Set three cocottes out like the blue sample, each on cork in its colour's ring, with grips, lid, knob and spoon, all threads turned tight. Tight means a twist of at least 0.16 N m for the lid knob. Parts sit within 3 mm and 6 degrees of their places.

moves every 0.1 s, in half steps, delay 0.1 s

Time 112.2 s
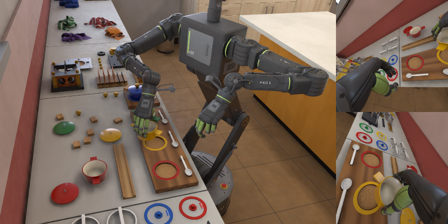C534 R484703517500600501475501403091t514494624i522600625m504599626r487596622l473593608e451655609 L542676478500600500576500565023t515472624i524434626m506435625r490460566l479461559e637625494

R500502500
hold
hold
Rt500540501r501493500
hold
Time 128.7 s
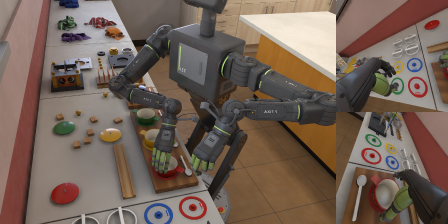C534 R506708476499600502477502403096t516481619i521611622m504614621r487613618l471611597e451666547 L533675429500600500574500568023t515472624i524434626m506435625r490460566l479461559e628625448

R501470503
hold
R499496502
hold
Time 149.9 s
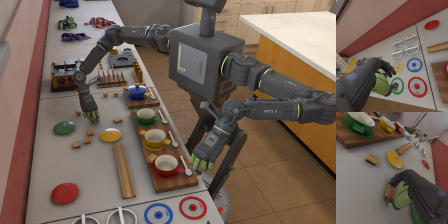C534 R411729568500600500551500414036t515518624i524570626m506570626r490540566l479540559e437638632 L533675430500600500574500568023t515472624i524434626m506435625r490460566l479461559e628624448

Ri499494498m500494498r500500497l501500497
Rt501517497i499491498m500492498r500500497
R502496501r500500497l501501498
R503482497r500500497l500500498
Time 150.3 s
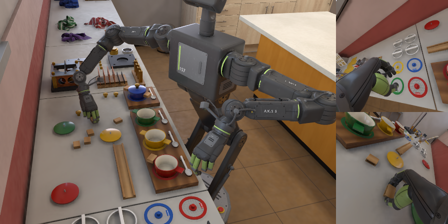C534 R411729568500600500551500414034t515521624i524570625m507570625r490540562l479540556e437638632 L533675430500600500574500568023t515472624i524434626m506435625r490460566l479461559e628624448

R509468491499502502500r500500497l500500498
R530464472499508502500
R552466451500514500500r500501497l500501498
R568468436500518500500
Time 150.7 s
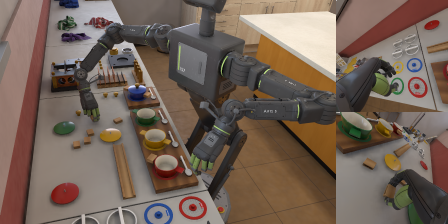C534 R414724565500600500549500413034t515521624i524570625m507570625r490540559l479540554e438636634 L532675430500600500574500568023t515472624i524434626m506435625r490460566l479461559e628624448

R573472429500518500500
R574474426500518500500r500501499l500501499
R575476424500520500500e486500478
R574476426501522498500e481500470
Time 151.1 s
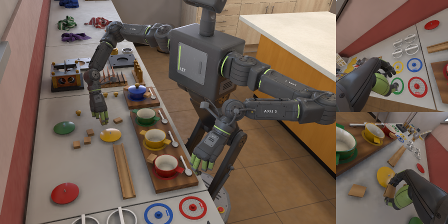C534 R429718550499600500537500407034t515521624i524570625m507570625r490541557l478541552e438635634 L533675430500600500574500568023t515472624i524434626m506435625r490460566l479461559e628624448

R576476427501520498500r499501499l500500499
R576476427500520500500
R574476428500520500500
R574476428500522500500
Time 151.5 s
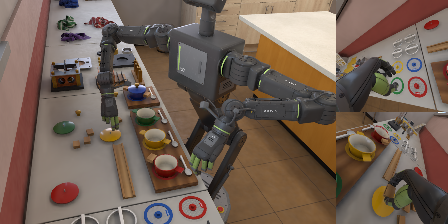C534 R445713534500600501523501403034t515521624i524570625m507570625r490542556l478542551e433637626 L533675430500600500574500568023t515472624i524434626m506435625r490460566l479461559e628624448

R574478428500522500500
R574476426499522502500
R574476428499520502500
R570476430500520500500e494542395
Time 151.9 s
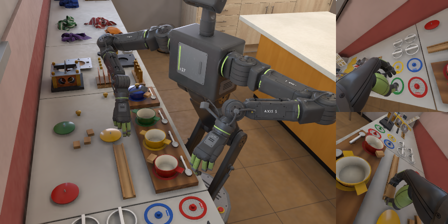C534 R462708517500600501508501400034t515521624i524570625m507570625r489542556l478542551e429646610 L533675430500600500574500568023t515472624i524434626m506435625r490460566l479461559e628624448

R567478433500518500500e500536391
R554482447498514499500e510528408
R540486465498510499500
R521492483499506502500
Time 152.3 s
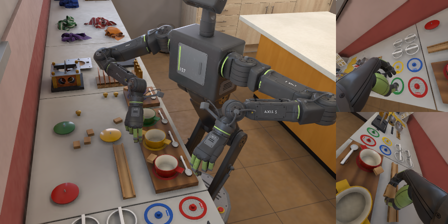C534 R476704503500600501495501400034t515521624i524570625m507570625r489542556l478542551e429654588 L533676429500600500574500568023t515472624i524434626m506435625r490460566l479461559e628625448

hold
hold
hold
hold
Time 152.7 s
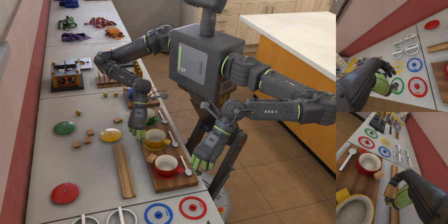C534 R478703500499600500492500400034t515521624i524570625m507570625r489542556l478542551e430655583 L533675430500600500574500568023t515472624i524434626m506435625r490460566l479461559e628625448

hold
R500500504
hold
hold
hold
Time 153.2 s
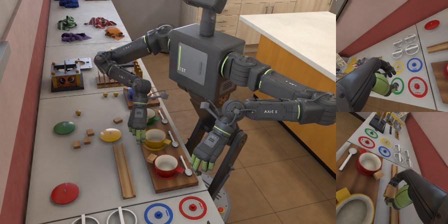C534 R478703501499600500492500400034t515521624i524570625m507570625r489542556l478542551e430655584 L533675429500600500574500568023t515472624i524434626m506435625r490460566l479461559e628625448

B499498496
B495491485
B490481470
B485472455
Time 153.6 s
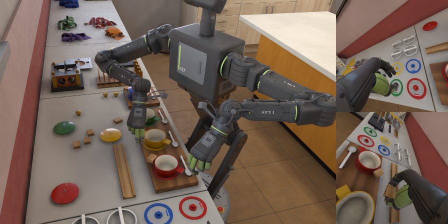C534 R476704504499600501489501401034t515521624i524570625m507570625r489542556l478542551e430655587 L529676431500600501576500566023t515472624i524434626m506435625r490460566l479461559e626625449

B481465443
B479460435
R501498503 B477458432
B477459431
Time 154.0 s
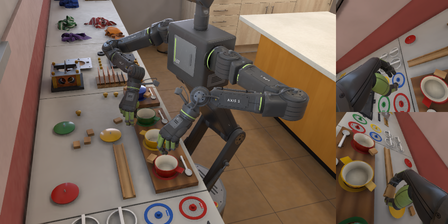C534 R462704542500600500469500405034t515521624i524570625m507570625r489542556l478542551e435655634 L499675460500600500587500548023t515472624i524434626m506435625r490460566l479461559e596625456

B479463437
B481467444
B485474456
B491482470
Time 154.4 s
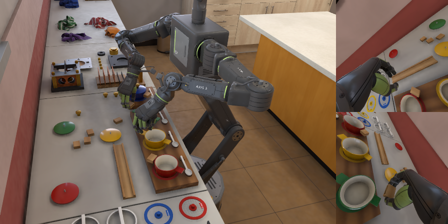C534 R458703571500600500454500411034t515521624i524570625m507570625r489542556l478542551e444655662 L482675484500600500594500534023t515472624i524434626m506435625r490460566l479461559e579625463

B496492487
hold
Rt502517496r500501500
hold
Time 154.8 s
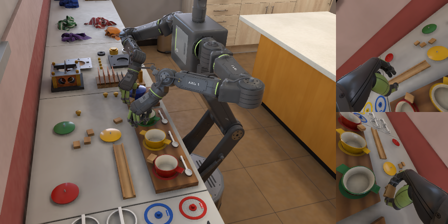C534 R458703577500600500451500413034t515521624i524570625m507570625r489542556l478542551e449655672 L478675490500600500595500531023t515472624i524434626m506435625r490460566l479461559e572625467

hold
hold
hold
hold
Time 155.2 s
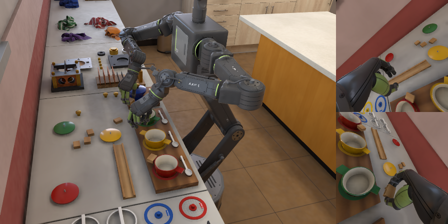C534 R458703577499600500451500413034t516521624i524570625m507570625r490543556l478542551e449655672 L478675489500600500595500531023t515472624i524434626m506435625r490460566l479461559e572625467

hold
hold
R499508506
R497522512
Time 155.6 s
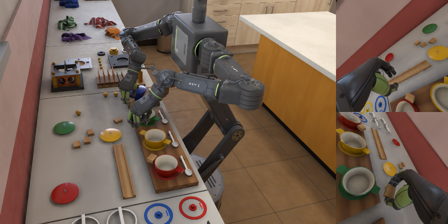C534 R458704577499600501451500413034t516521624i524570625m507570625r490543556l478542551e449655673 L478676489500600500595500531023t515472624i524434626m506435625r490460566l479461559e572625467

R495536511
R496544509498502499500
R498544505
R500534504
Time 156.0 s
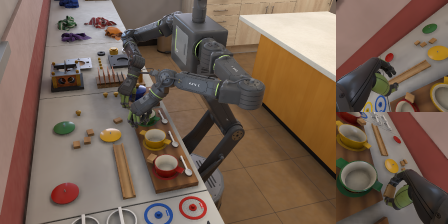C534 R457713579500600500450500413034t516521624i524570625m507570625r490543556l478542551e452660675 L478675489500600500595500531023t515472624i524434626m506435625r490460566l479461559e572625467

R501518503
R501504503
hold
hold
hold
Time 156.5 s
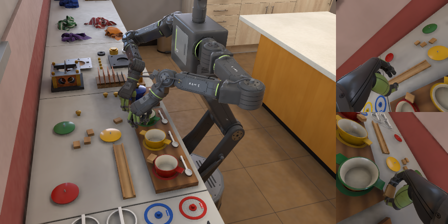C534 R457716579500600500450500413034t516521624i524570625m507570625r490543556l478542551e453661675 L478675489500600500595500531023t515472624i524434626m506435625r490460566l479461559e572625467

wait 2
R502500495497498497500
R503502488496496494500
R504502491
R505500498498500499500
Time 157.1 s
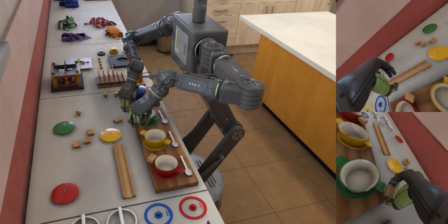C534 R457716577503600499452500412034t516521624i524570625m507570625r490543556l478542551e453661674 L478675489500600500595500531023t515472624i524434626m506435625r490460566l479461559e572625467

R509498500
R510498498
R511498496
R510498498
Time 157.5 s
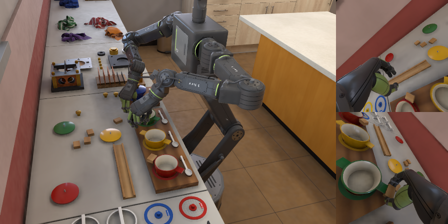C534 R459716576503600498452500412034t516521624i524570625m507570625r490543556l478542551e453662673 L478675489500600500595500531023t515472624i524434626m506435625r490460566l479461559e572625467

hold
hold
hold
R507498499
R513498495
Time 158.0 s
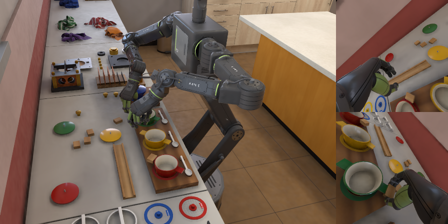C534 R460716575503600498452500412034t516521624i524570625m507570625r490543556l478542551e453663673 L478675489500600500595500531023t515472624i524434626m506435625r490460566l479461559e572625467

R517498492
R518498495
R515498496
R511498496
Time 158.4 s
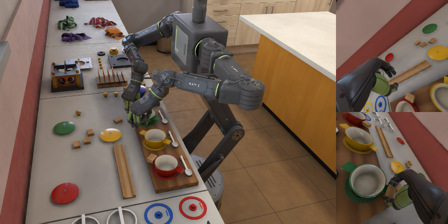C534 R463716573503600498452500412034t516521624i524570625m507570625r490543556l478542551e453665670 L478675489500600500595500531023t515472624i524434626m506435625r490460566l479461559e572625467

R507498499
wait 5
Rt501516496i500492498m499492497
hold
hold
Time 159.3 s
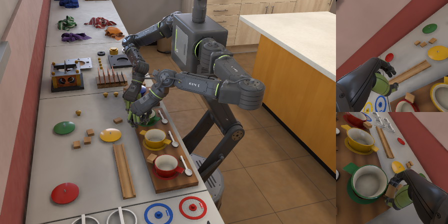C534 R464716573503600498452500412034t515521624i524570625m506570625r490543556l478542551e453665670 L478675489500600500595500531023t515472624i524434626m506435625r490460566l479461559e572625467

Rt501508499i500496499m500496499 L488504512500508500500t500513501i500487500m500487500
Rt500501500i499500500m501500500 L472510523500516500500t500517501i500483500m500483500
Rt500498500i499502500m500502500 L456520535500526500500t500514500m500486500
Rt500496500i500504500m500504500 L440528546500536500500
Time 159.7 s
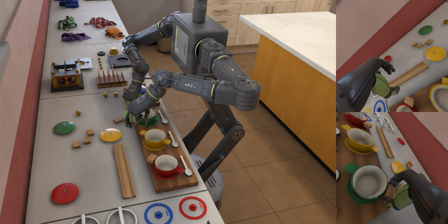C534 R464716573503600498452500412036t515519624i524570625m507571625r490543556l478542551e453665670 L474677492500600500597500523050t515485625i524420626m506421625r490460566l479461559e569625466

Rt500492500i500510500m500510500r500499502l500499501 L428532554500542500500
R499496502t500494500r500500504l501498505 L423534560499544502500
R498482505t500497500m500505500r500499504l501499504e490484502 L420534561499546502500
R495464515500502500500i500501500r501497504l501498504 L422536562500546500500
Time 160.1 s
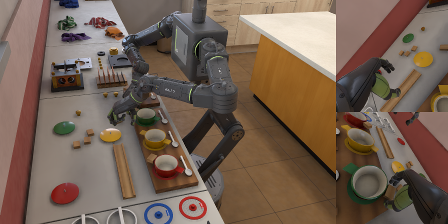C534 R464715573503600498452500412053t515512624i524580625m507580625r490542560l478540554e452664670 L455686505500600500599500486056t515489624i524417626m507417625r490460566l479461559e545628464

R481454542500512500500t500501500r500498504l501499504 L423536560500546500500e401514517
R470452568500520500500r500499505l500500504 L423534560501546503500e402512524
R462452586502524501500 L420534561501546503500
R457452592502526501500 L421536559499546502500
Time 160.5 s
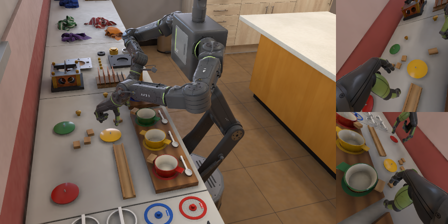C534 R459706583503600498443500418052t515513624i524580625m507580625r490540565l478539559e453658678 L440694516501600500590500457057t515489624i524417626m507417625r490460566l479461559e529630467

R453452595501526503500 L421534559499546502500
R456454594502526501500 L422536557499546502500
R457454592500526500500 L423538556499546502500
R454454593502528501500 L424542554499546502500
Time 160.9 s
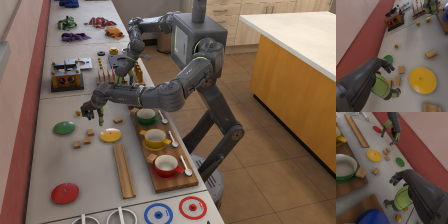C534 R447695607501600498426499433052t515513624i524580625m507580625r490540566l478539559e463644701 L420703531501600500567500426057t515489624i524417626m507417625r490460566l479461559e502640483

R457456592502528501500 L432548549499542502500
R458456589502526501500 L443552540499534502500
R458456589502526501500 L464550526499522502500
R456454590502526501500 L484544512499512502500
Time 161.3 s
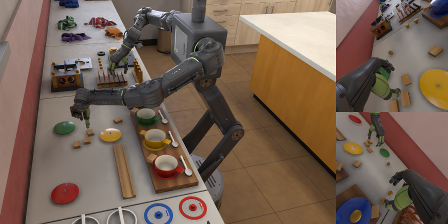C534 R439687624500600499415500447052t515513624i524580625m507580625r490540566l478539559e473635712 L408713540501600500547500412057t515489624i524417626m507417625r490460566l479461559e489647500

R457454588502526501500 L496526500
R462458581502524501500 L500508496
R467464569502520501500
R475474550502514501500
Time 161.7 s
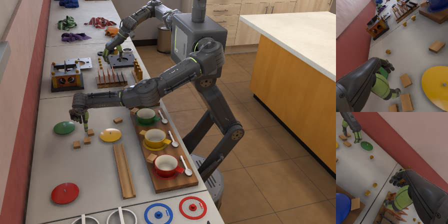C534 R429677645500600499406500465052t515513624i524580625m507580625r490540566l478539559e488625721 L406718541500600500544500410057t515489624i524417626m507417625r490460566l479461559e485651508

R485484528502508501500
L503498499
R503498499
hold
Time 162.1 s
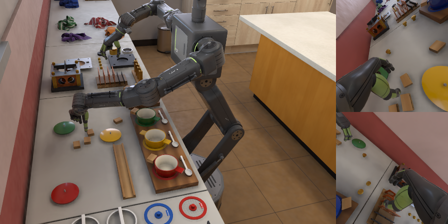C534 R426675649500600500405500469052t515513624i524580625m507580625r490540566l478539559e490624722 L406718541500600500544500410057t515489624i524417626m507417625r490460566l479461559e485651508

hold
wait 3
R503496497 L503496497
R504496495
hold
